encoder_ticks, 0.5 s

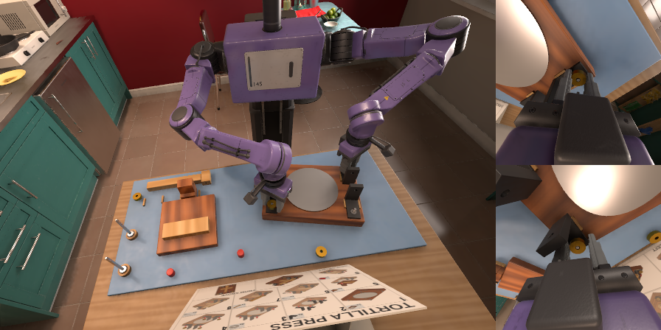R joints 75 13 109 73 28 124 44, 561 -26 71, 0 -1 -100, 53 85 -1, 38. L joints 122 57 51 121 -56 -86 -61, 432 228 72, 1 1 -100, -60 80 0, 27. Torso joints 765. Base. Camera 950 -41 709, -65 -8 -76, -1 100 -9
2899,2196,3286,2875,2363,3461,2552,38,3434,2696,2634,3424,1405,1069,1352,27,765,0,0,2048

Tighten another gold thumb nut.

2981,2220,3164,2881,2537,3350,1826,38,3332,2737,2746,3434,1381,1006,567,0,765,0,0,2048
